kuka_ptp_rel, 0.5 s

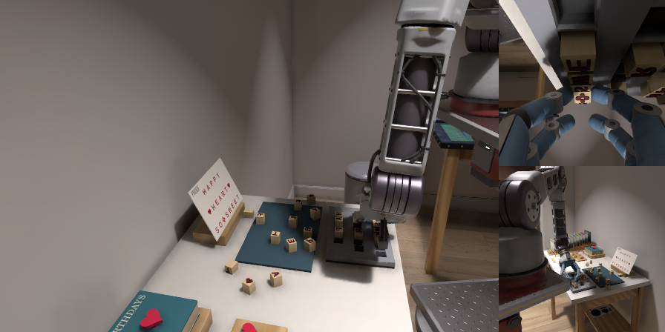R joints -43 66 104 -28 60 84, 507 161 48, -21 -75 -63, 96 -27 0, 17, tips 18 -15 147, 18 18 146, -18 16 147, -18 -16 146. Torso joints 553. Base. Camera 800 862 491, 0 -92 -40, -100 3 -6

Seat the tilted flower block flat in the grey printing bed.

PTP_REL {A1 0.00, A2 -3.24, A3 1.89, A4 0.35, A5 1.19, A6 -0.71}
GRIP(0.1)
SET_thumb({thumb_x 0.0, thumb_y 8.0, thumb_z -3.5})
SET_index({index_x 0.0, index_y -11.4, index_z -4.2})
SET_middle({middle_x 0.0, middle_y -11.5, middle_z -4.1})
SET_ring({ring_x 0.0, ring_y 10.7, ring_z -4.1})
